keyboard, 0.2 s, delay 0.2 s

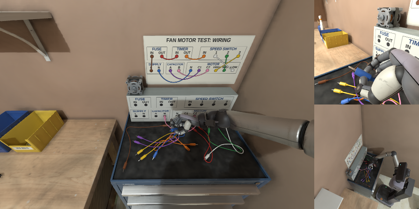R 65 398 329, -70 62 -35, -55 -14 83, 1, tips 14 29 90, 15 48 91, 5 38 53, -8 36 47. Base. Head 6 38. Camera 1529, 0 61 79, 100 0 0

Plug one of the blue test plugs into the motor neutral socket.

> d3 r45 w13 i1 e5 j4 x1
